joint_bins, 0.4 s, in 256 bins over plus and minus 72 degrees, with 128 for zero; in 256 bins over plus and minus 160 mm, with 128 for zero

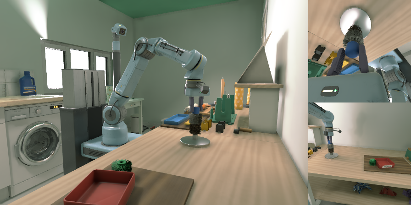R joints -15 24 -35 94 -8 79 169, 544 -88 971, 0 -1 -100, -58 -82 1, 37. Torso joints 386. Camera 748 -856 1091, -45 89 -12, 89 45 0

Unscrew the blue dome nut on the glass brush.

128 128 128 128 128 127 128 0 128
